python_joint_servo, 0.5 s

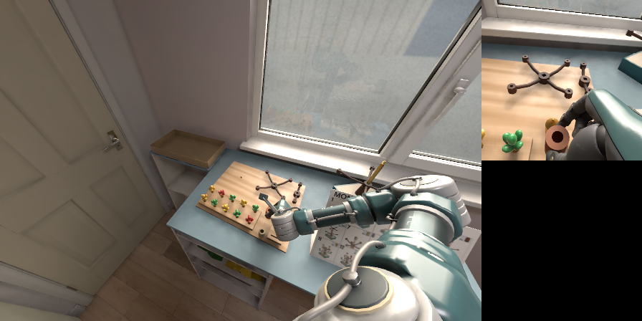R joints 34 81 -81 127 4 -76 160, 404 -359 991, 47 12 -87, 26 -97 1, 17, tips 15 22 124, 17 64 126, 6 44 69, -10 41 61, -21 40 56. Torso joints 883. Base. Head -30 40. Camera 126 -48 1614, 66 -38 -64, -50 -87 0
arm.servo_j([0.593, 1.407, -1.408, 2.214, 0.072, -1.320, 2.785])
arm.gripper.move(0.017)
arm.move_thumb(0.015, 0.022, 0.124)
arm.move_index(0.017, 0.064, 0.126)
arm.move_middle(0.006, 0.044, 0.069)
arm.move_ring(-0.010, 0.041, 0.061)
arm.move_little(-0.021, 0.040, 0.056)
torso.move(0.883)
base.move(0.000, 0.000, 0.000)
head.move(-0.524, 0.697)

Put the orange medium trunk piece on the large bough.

arm.servo_j([0.660, 1.676, -1.296, 2.170, 0.329, -1.130, 2.689])
arm.gripper.move(0.002)
arm.move_thumb(0.018, 0.041, 0.120)
arm.move_index(0.018, 0.047, 0.120)
arm.move_middle(0.006, 0.044, 0.064)
arm.move_ring(-0.010, 0.042, 0.058)
arm.move_little(-0.021, 0.041, 0.052)
